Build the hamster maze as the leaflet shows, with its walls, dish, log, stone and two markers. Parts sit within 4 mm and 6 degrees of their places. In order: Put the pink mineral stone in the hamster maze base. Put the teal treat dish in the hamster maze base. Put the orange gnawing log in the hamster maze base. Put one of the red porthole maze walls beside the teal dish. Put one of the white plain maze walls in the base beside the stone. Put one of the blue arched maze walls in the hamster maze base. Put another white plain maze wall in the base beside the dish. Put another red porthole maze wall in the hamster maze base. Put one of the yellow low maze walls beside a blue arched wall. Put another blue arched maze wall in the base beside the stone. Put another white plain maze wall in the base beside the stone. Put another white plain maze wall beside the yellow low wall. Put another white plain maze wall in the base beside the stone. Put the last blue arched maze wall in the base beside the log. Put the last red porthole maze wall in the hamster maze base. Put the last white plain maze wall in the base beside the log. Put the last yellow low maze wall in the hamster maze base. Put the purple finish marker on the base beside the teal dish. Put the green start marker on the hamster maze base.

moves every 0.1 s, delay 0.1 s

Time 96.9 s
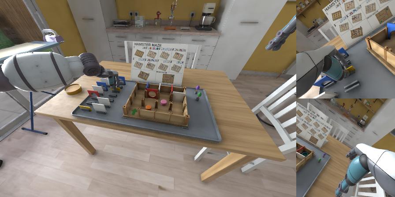C542 R610523338500600501522500598119t521486652i530630654m506630655e659528231 L440603402501600503478504402000t521451652i530431654m506430653e346538299 E512542

L501460499t502485495e500487500
L504459499e502486502
L508464497e503489504
L521473492500499500500e508492510
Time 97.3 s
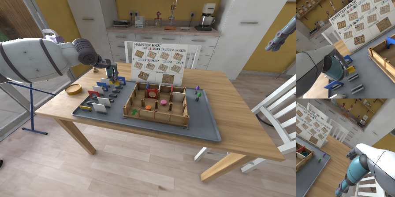C541 R610524338500600501522499598119t521486652i530630654m506630655e659529231 L442587401501600504478504402000t521451652i529431654m506430653e345535299 E512542

L533480488e511493514
L545486484e517494520
L550494481e523496525
L552498481e526497527
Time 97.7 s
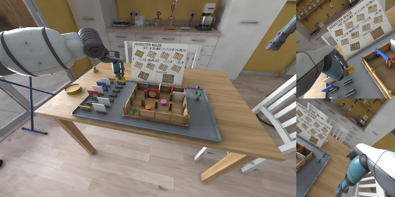C542 R610524338500600501522500598119t521486652i530630654m506630655e659528231 L457579395501600504479504402000t521451652i529431654m506430653e350531304 E512542

L551501481e526497526
L548503482e527497525
L543503484
L531505488500499500500
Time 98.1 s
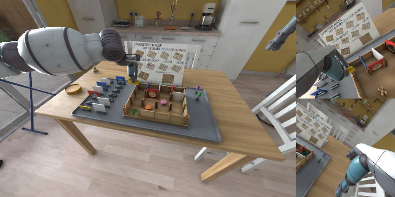C542 R610524338500600500522500598119t521486652i530630654m506630655e659528231 L478579387501600504479504402000t521451652i529431654m506430653e361530315 E512542

L520508492
L509505496
hold
L500499500
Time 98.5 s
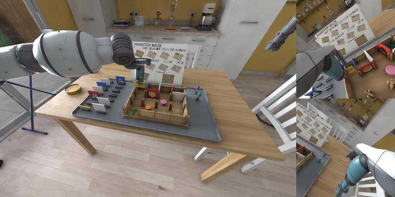C542 R610524338500600500522500598119t521486652i530630654m506630655e659528231 L485582384501600504480504402000t521451652i529431654m506430653e368531321 E512542

hold
L500501500
L500503500502501499500
L500504499504501499500
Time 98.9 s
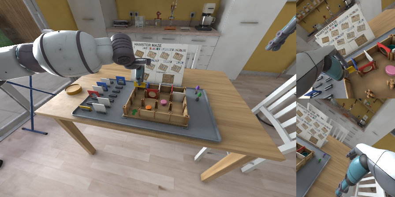C542 R610524338500600501522499598119t521486652i530630654m506630655e659528231 L485582384501600504480505402000t521451652i529431654m506430653e368531321 E512542

L499507499
L499511500
L500513500
L500512500
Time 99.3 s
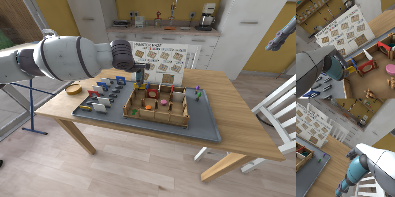C541 R610524338500600501522499598119t521486652i530630654m506630655e659528231 L485585384502600508479508402000t521451652i529431654m506430653e367533320 E512542

L500510500e502501501
L500509500
L500505500
hold
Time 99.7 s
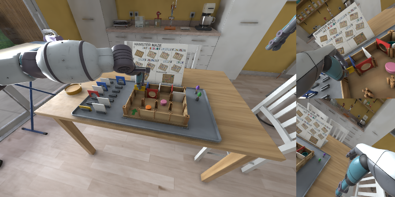C541 R610523338500600501522499598119t521486652i530630654m506630655e659528231 L485589384502600508479508402000t522451652i529431654m506430653e367534320 E512542

L499502501
hold
L499503501
L499508501
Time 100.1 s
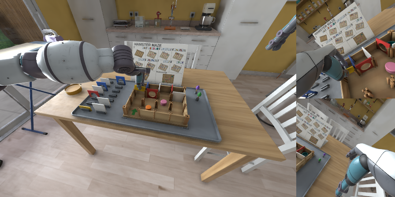C541 R610523338500600501522499598119t521486652i530630654m506630655e659528231 L485589384502600508479508402000t522451652i529431654m506430653e367534320 E512542

L498515501
L498521501
L499525501
L500524501e500508500
